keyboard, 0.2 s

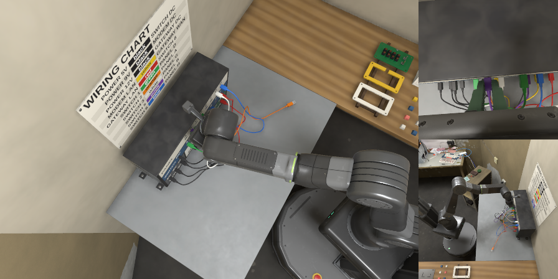R -54 915 316, -35 91 23, 53 -1 85, 12. Base. Camera 1878, -1 95 30, 100 1 0

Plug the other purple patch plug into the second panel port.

> r1 z11
